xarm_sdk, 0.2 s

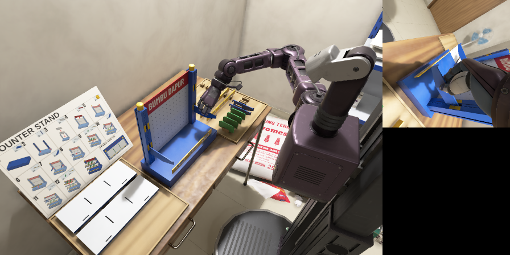R 439 -202 152, 30 0 -95, 2 100 1, 0, tips 13 33 105, 18 45 106, 4 44 104, -11 41 102, -23 41 92. Base. Camera 172 545 873, 29 -64 -72, -91 -41 0
arm.set_servo_cartesian([439.1, -202.2, 151.7, 179.5, 17.7, 178.6])
arm.set_gripper_position(0)
arm.move_thumb(12.6, 33.1, 104.7)
arm.move_index(17.7, 45.4, 105.7)
arm.move_middle(4.0, 44.3, 104.0)
arm.move_ring(-10.7, 41.2, 101.9)
arm.move_little(-23.1, 41.2, 91.5)
base.move(0.0, 0.0, 0.0)

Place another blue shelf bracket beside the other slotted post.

arm.set_servo_cartesian([442.3, -203.0, 150.3, 179.5, 17.8, 178.6])
arm.set_gripper_position(6)
arm.move_thumb(12.4, 42.7, 101.3)
arm.move_index(17.5, 38.6, 103.8)
arm.move_middle(4.0, 43.4, 103.5)
arm.move_ring(-10.4, 39.5, 101.1)
arm.move_little(-23.0, 41.2, 91.5)
